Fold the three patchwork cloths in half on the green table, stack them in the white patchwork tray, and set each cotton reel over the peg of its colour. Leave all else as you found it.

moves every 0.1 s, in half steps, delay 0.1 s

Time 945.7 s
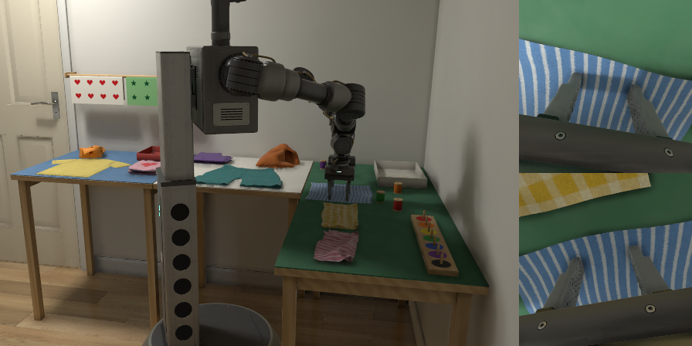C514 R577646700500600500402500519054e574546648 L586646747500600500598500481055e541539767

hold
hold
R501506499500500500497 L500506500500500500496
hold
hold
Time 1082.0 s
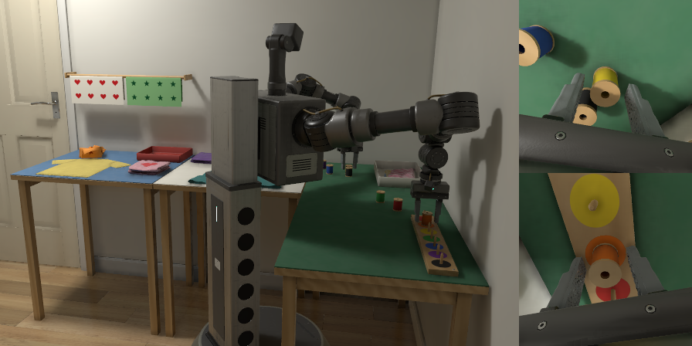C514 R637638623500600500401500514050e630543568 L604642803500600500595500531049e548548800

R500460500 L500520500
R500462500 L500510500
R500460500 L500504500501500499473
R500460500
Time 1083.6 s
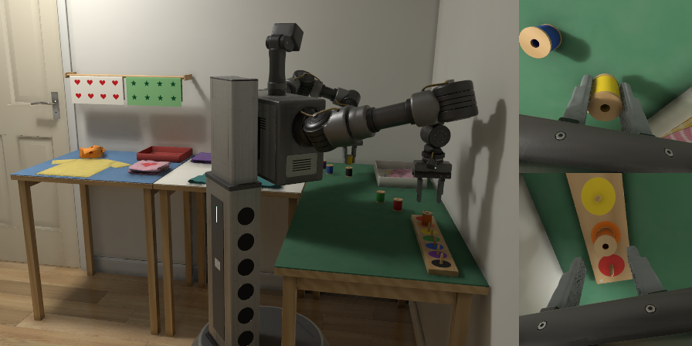C514 R637623623500600500401500514050e627536565 L604632803500600500595499531031e545542800

L500450500
L500458500
L500470500
L500484500
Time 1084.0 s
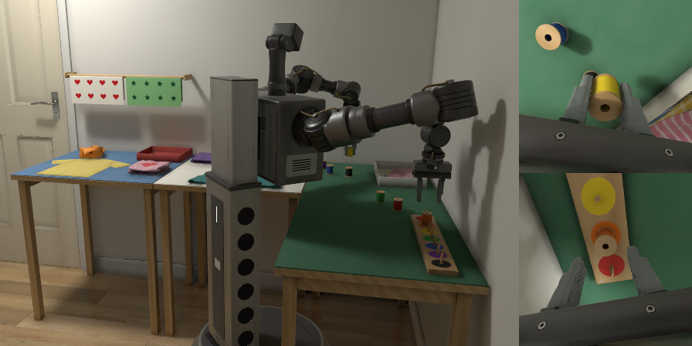C514 R637623623500600500401500514050e627536565 L604622803500600500595500531031e544536799

hold
hold
hold
B500500496
B500500483
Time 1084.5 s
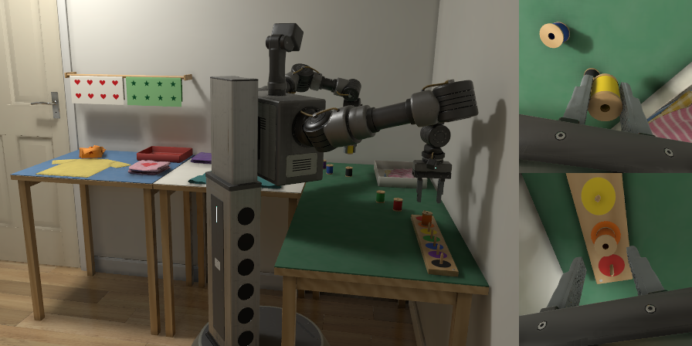C514 R637623623500600500401500514050e627536565 L604621803500600500595500531031e544536798

R499500499 L501500499 B500500464
B500500447
R501502493 L504498493 B500500437
B500500434
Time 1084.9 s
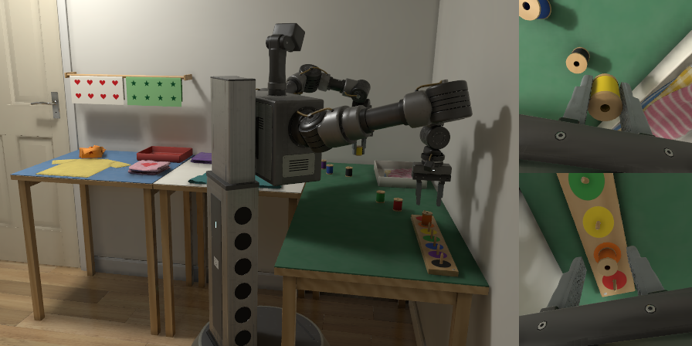C514 R632623608500600500403500525050e613536549 L619621791500600500598500520031e563536792

R499500499 B500500436
B500500446
B500500459
B500500479
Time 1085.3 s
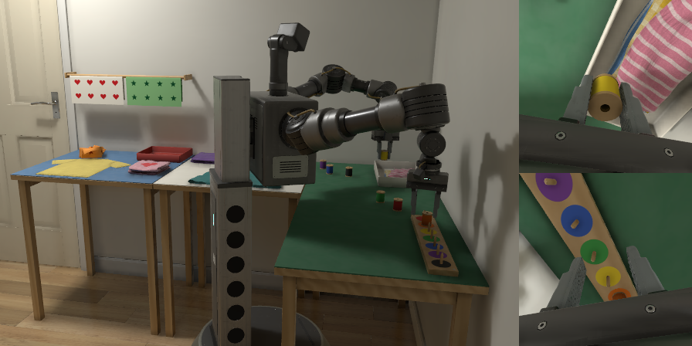C514 R620623586500600500409500541050e593536533 L640621768500600500600500502031e583536780

R500498503 L499500504
R500498506 L498500506
hold
hold
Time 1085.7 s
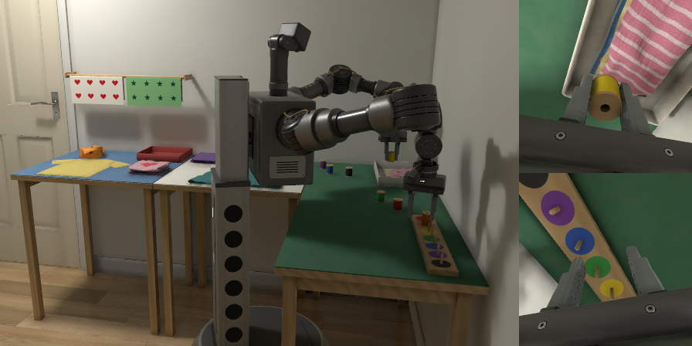C514 R619623584501600500410500543050e592536532 L642621765500600500600500500031e584536779

hold
R500500518500498500500
R498500541500494500500
R497500567500490500500
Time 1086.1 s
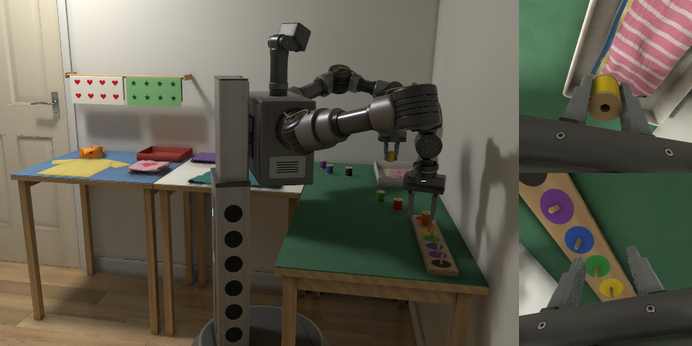C514 R619623585500600500410500543050e593536533 L642621765500600500600500500031e584536780

R498502581500488500500
R497502591500488500500
R497502594500488500500e554476583
R497500591500488500500e549478586
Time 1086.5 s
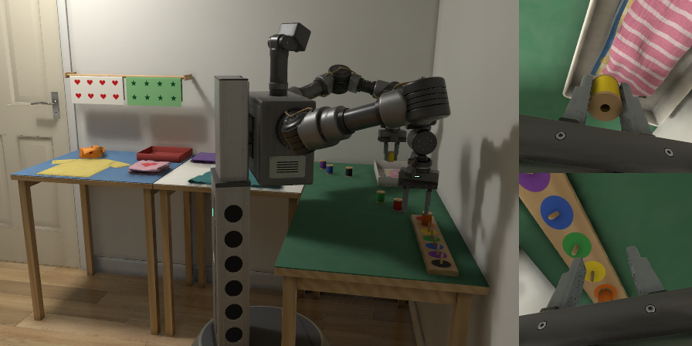C514 R618623601501600500407501536050e605532549 L642621766500600500600500500031e584536780

R497500591500488500500e545480588
R497500591501488501500
R498502592501488501500
R498502592501488501500
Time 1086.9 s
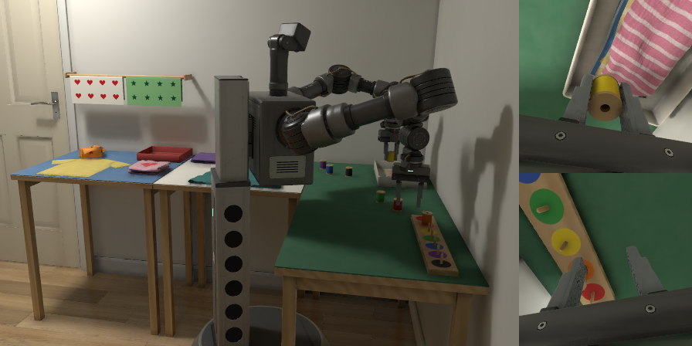C514 R618623617500600500404501529050e611529561 L642621766500600500600500500031e584536780

R497502594501488499500
R497500594501486499500
R497500591500486500500e518492594
R497500591500488500500e514492593
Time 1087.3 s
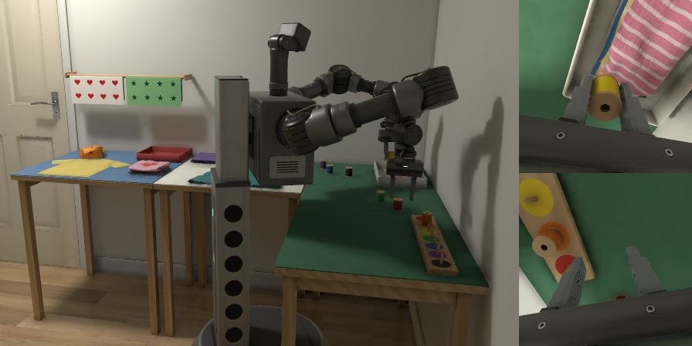C514 R618624634500600500402500521050e618529579 L642621766500600500600500500031e584536780

R497502591500488500500e510496592
R497502591500488500500e508502587
R497502591500488500500e505504585
R498500592501488499500e499504588
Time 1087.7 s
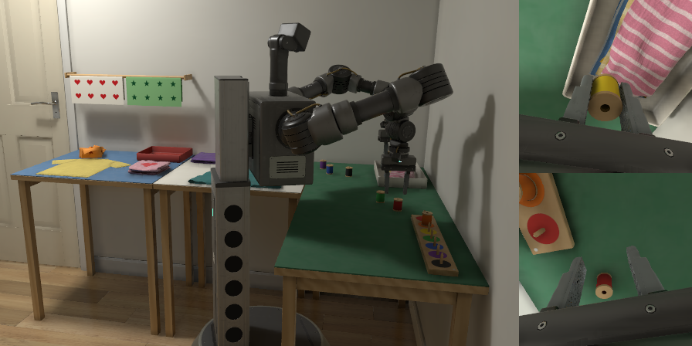C514 R618624654500600499401500512050e620528601 L642621766500600500600500500031e584536780

R497502594501486499500e495504587
R498502592500486500500e492504584
R498502592501488501500e488506586
R497502591501486501500
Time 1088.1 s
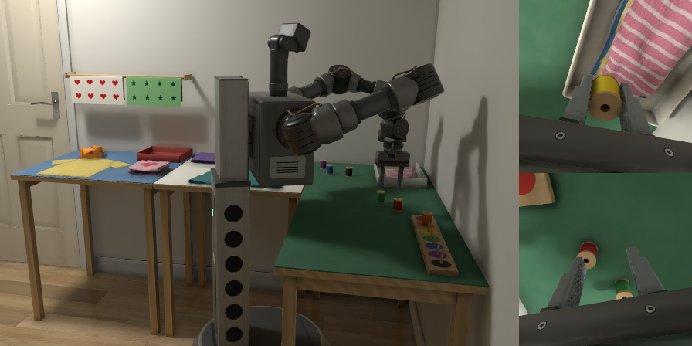C514 R617624671500600500400500503050e619529618 L642621766500600500600500500031e584536780

R497508591501484499500
R495520587501486499500
R495530581501492499500
R497534561500494500500
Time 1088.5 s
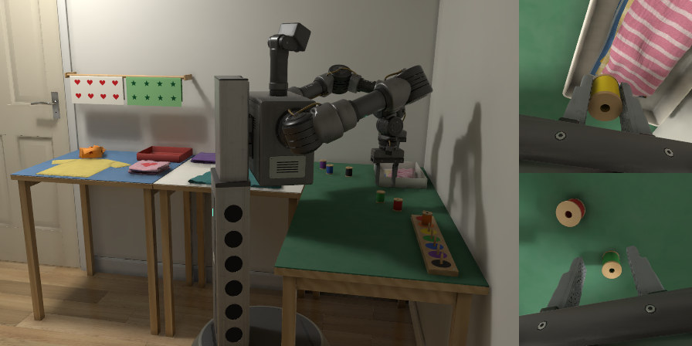C514 R617626687500600500400500495050e616531630 L642621766500600500600500500031e584536780

R497530540
R498520520
hold
hold
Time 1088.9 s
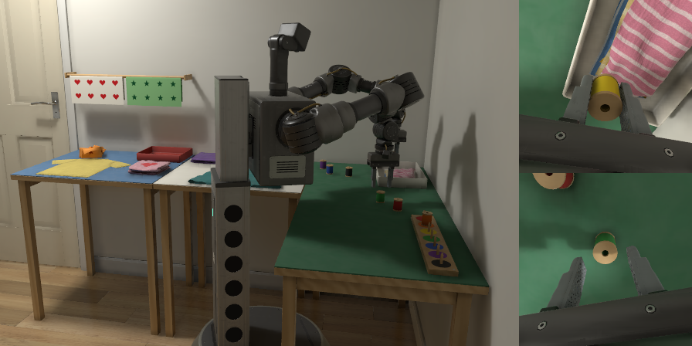C514 R616632696500600500400500492050e614537640 L642621766500600500600500500031e584536780

hold
hold
R501506499
R501514499
R500524500500498500500
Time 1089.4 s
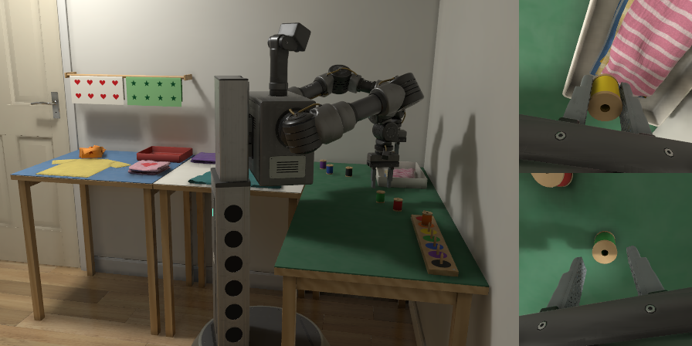C514 R616632696500600500400500492050e615537639 L642621766500600500600500500031e584536780

R500530500
R499534499
R499536499e503520505
R500536500e502520507
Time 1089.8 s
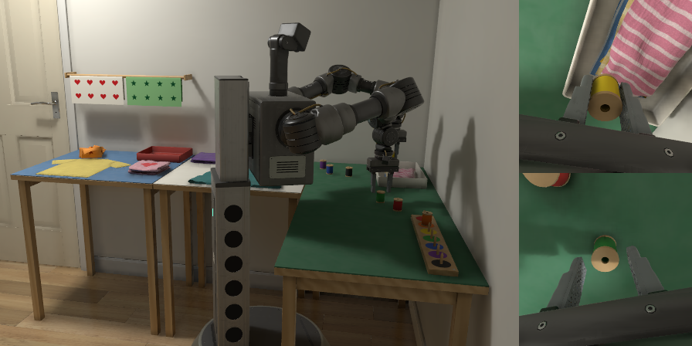C514 R616638696500600500400500491050e616542640 L642621766500600500600500500031e584536780

R500534500e502520507
R500528500
R499520501
hold
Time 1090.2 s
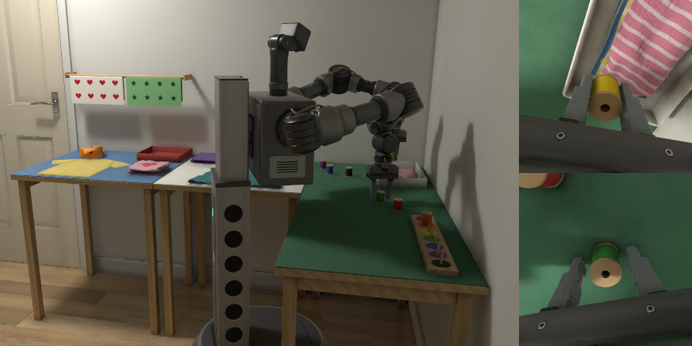C514 R617644696500600500400500491050e616545641 L642621766500600500600500500031e584536780

hold
hold
R501500499501500499472
hold
hold
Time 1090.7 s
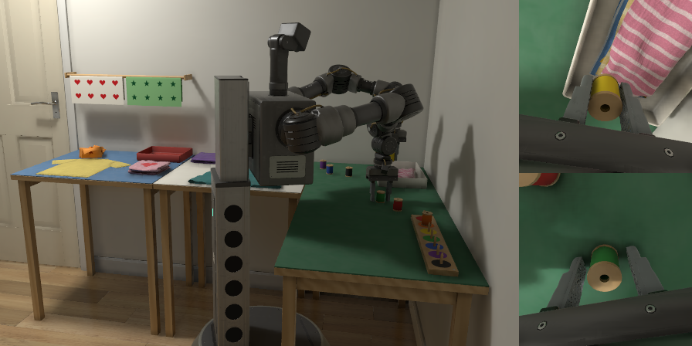C514 R617645696500600500400500491042e616546641 L642621766500600500600500500031e584536780

hold
hold
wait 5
R499478499
R499456499
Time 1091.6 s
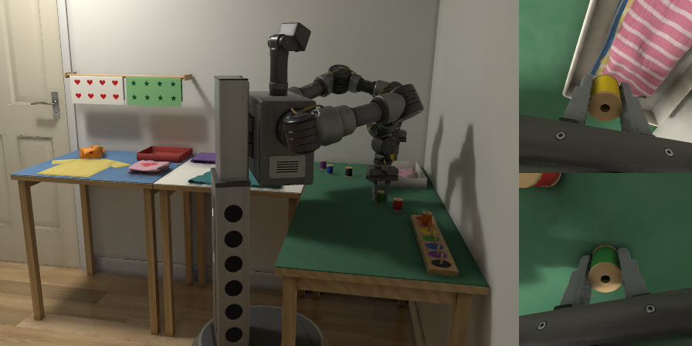C514 R616644696500600500400501491031e616545641 L642621766500600500600500500031e584536780

R500428497
R501416493499502501500
R504416474
R507430450499504501500e502444446
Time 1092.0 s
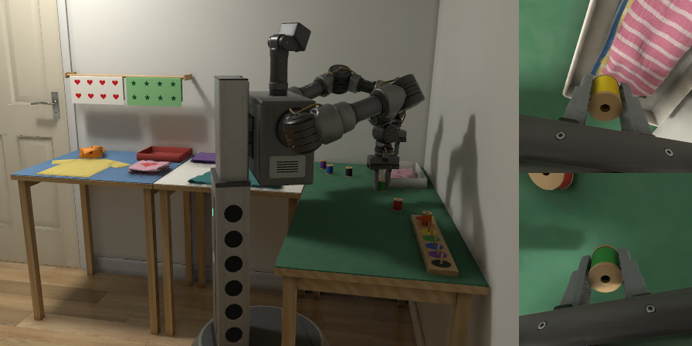C514 R617630694500600500400500492031e615535637 L642621766500600500600500500031e584536780

R511454424499504501500e512454423
R512478409499506501500
R514494403500508500500
R514500400500508500500
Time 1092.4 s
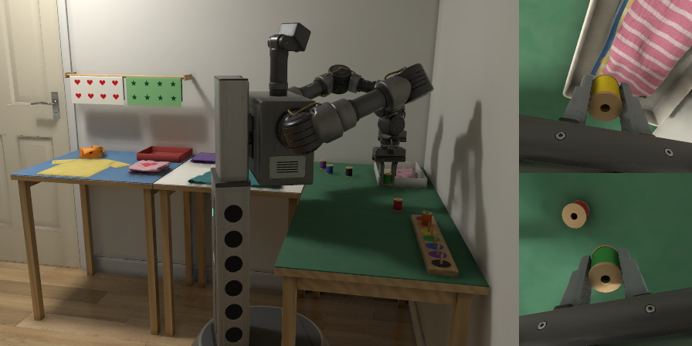C514 R618624681500600500400500495031e617529626 L642621766500600500600500500031e584536780

R514500403500508500500
R513500402499506501500e510494407
R514500403499506501500e504492408
R514500403500506500500e500494409
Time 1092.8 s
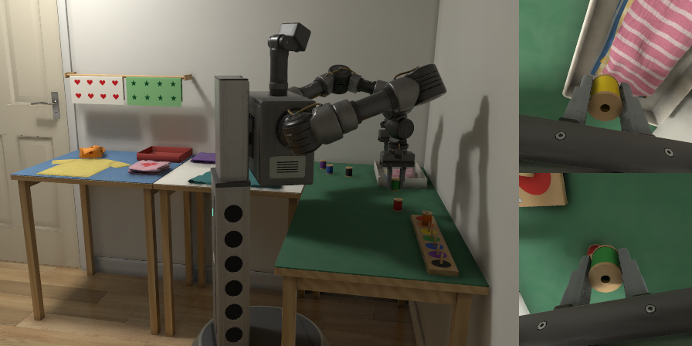C514 R621624660500600500400500500031e620528604 L642621766500600500600500500031e584536780

R514500403500506500500e496496408
R514500403500506500500
R513500402499506501500
R513500402499508501500
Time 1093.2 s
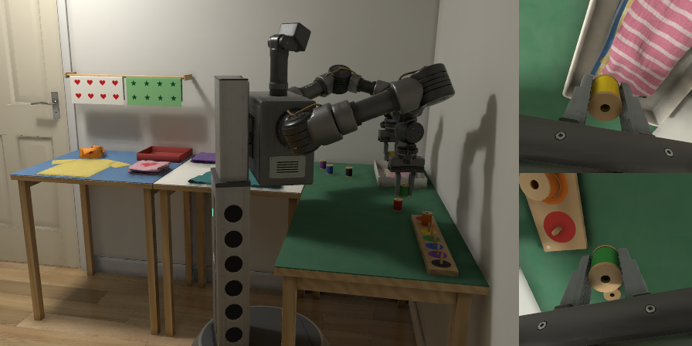C514 R624624641500600500400500504031e619528585 L642621766500600500600500500031e584536780

R514498403500508500500
R514498403499508499500
R514500403499506499500e471502412
R511500403500506500500e467502417
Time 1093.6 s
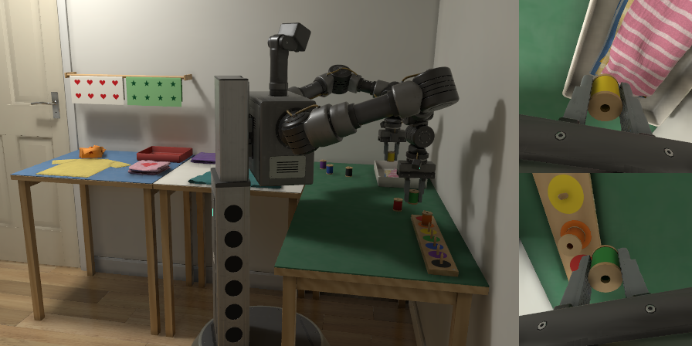C514 R626624625500600500400500509031e616529572 L642621766500600500600500500031e584536780

R513500402500508500500
R514502403500508500500
R516512404
R519520410497504500500
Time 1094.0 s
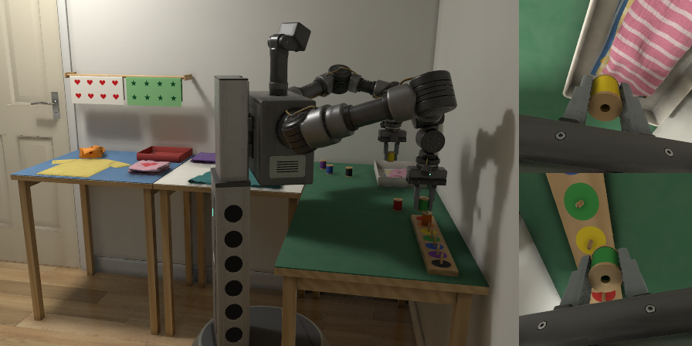C514 R629625604499600501401499513031e607532552 L642621766500600500600500500031e584536780

R517522430
R513522452
R507516477
hold
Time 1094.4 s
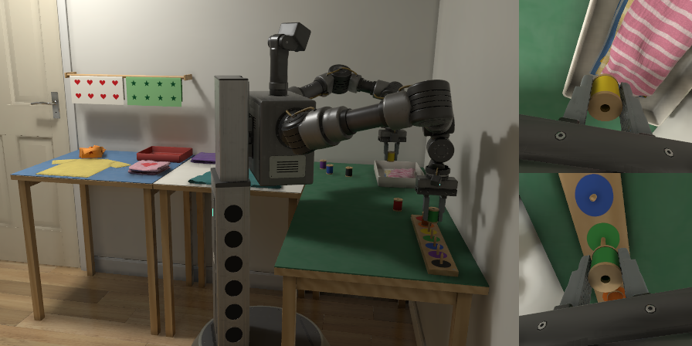C514 R631629593499600500401499515031e604536545 L642621766500600500600500500031e584535780

hold
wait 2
R500502500
R503504500501500499500
R503508500
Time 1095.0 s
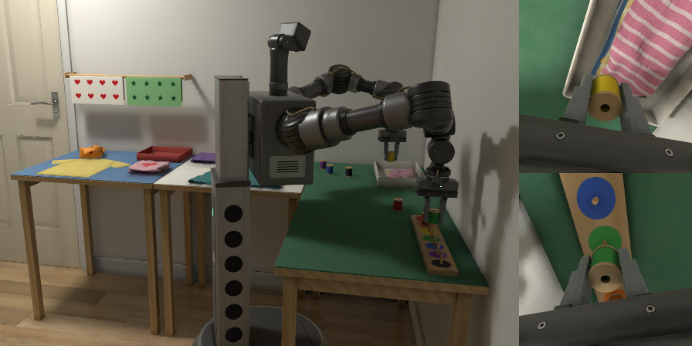C514 R631629593500600499401500515031e604536545 L642621766500600500600500500031e584535780

R500510500
R500512500e501502501
R500514500e501504499
R500512500e503504503
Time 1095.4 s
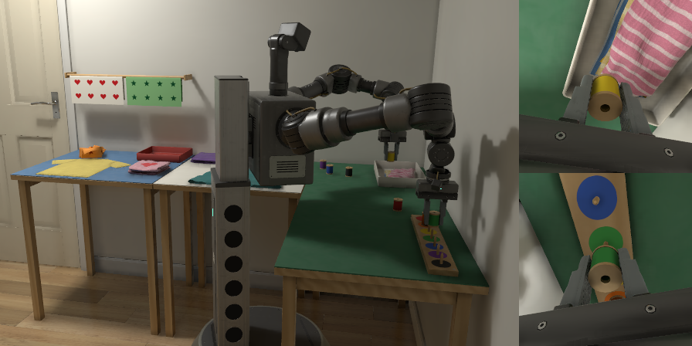C514 R632631593500600500401500515030e604537545 L642621766500600500600500500031e584536780

R500512500e503506500
R500512500e503506500
R500514500e503506500
R500512500
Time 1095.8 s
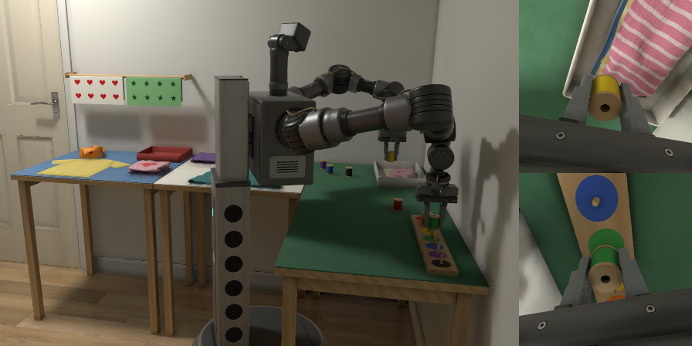C514 R632634593500600500401500515030e605539545 L642621766500600500600500500031e584536780

R500512500
R500512500
R500514500
R500514500
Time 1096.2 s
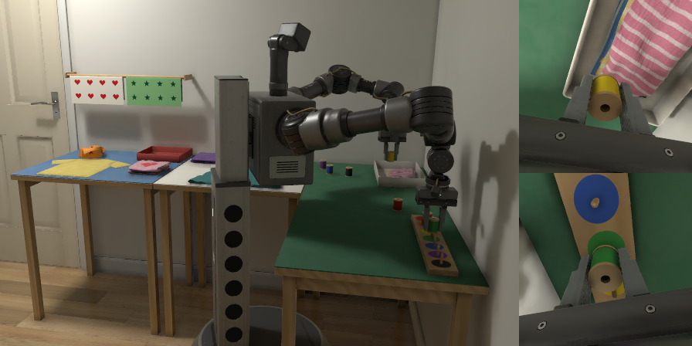C514 R632636593500600500401500515030e606540545 L642621766500600500600500500031e584536780

R500514500e502518494
R500512500e502522494
R500512500e502524494
R500512500e503516497
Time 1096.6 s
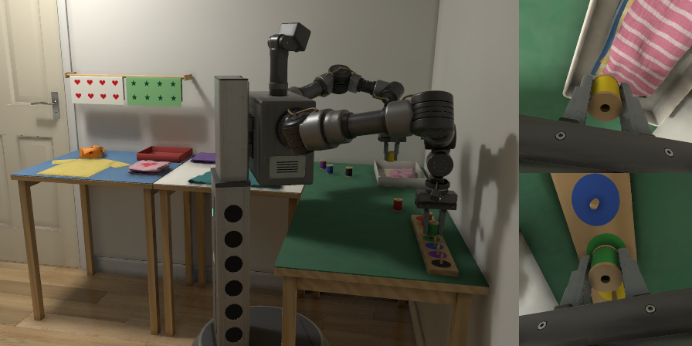C514 R632639593500600500401500515030e606544545 L642621766500600500600500500031e584536780

R499512501e501510496
R499510501e501506499
R500508500e501506499
Re500500500
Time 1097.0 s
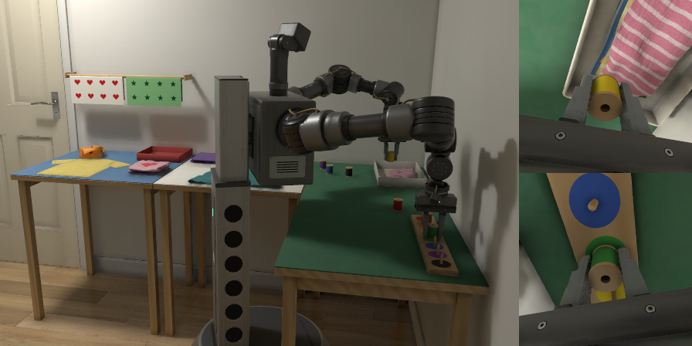C514 R632641593500600500401500515030e606545545 L642621766500600500600500500031e584536780

hold
hold
hold
hold
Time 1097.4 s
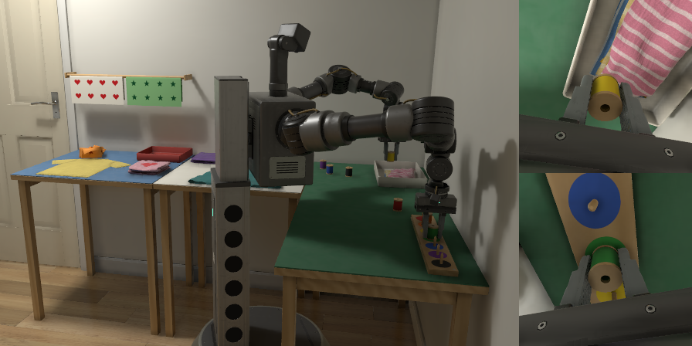C514 R632641593500600500401500515030e606545545 L642621766501600500600499500031e584536780

R500500500500500500519
hold
hold
R499496499
R497482500
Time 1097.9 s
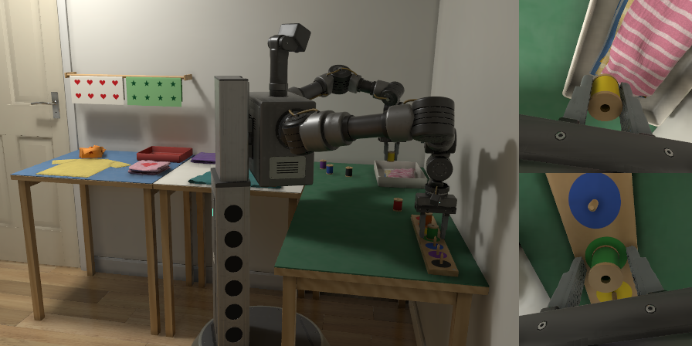C514 R632641593500600500401500515049e606545545 L642621766500600500600500500031e584536780

R499466501
R500446500
R499432501501498501500
R498428511
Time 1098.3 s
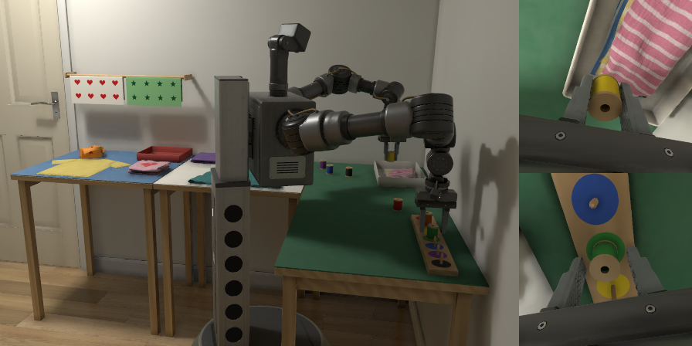C514 R631634593500600500401500514049e604540543 L642621766500600500600500500031e584536780

R497436527
R497458548500498500500e515464537
R495480565
R493496577499496501500
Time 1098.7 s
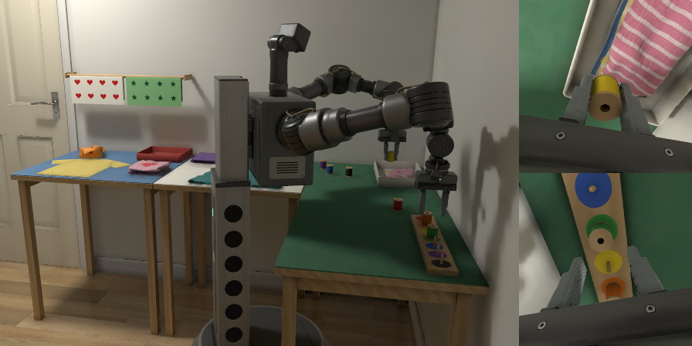C514 R631624598500600501401500513049e604535546 L642621765500600500600500500031e584536780

R493502580
R495502578500496500500
R493502577
R493500577500496500500
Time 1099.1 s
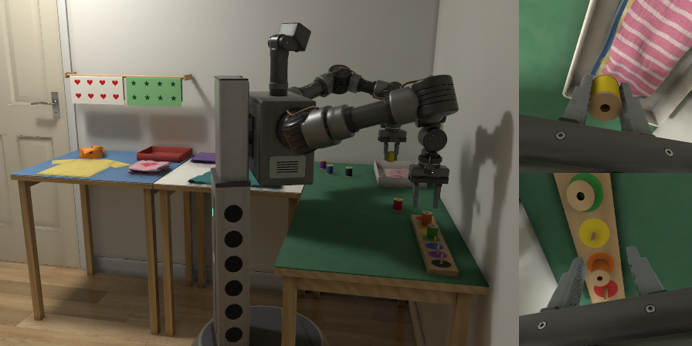C514 R630623614500600500401500511049e613533562 L642621766500600500600500500031e584536780

R495500578500496500500e525490571
R495500578e523490571
R493500580501496499500e520492574
R492500578
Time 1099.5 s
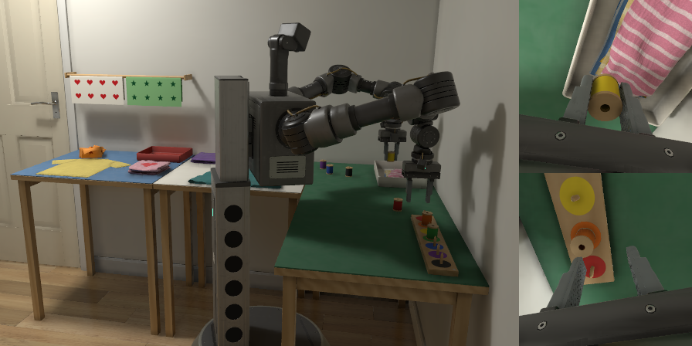C514 R629623629500600500400500509049e618531576 L642621766500600500600500500031e584536780

R493502577500496500500
R495502578
R495502578500496500500
R493500580
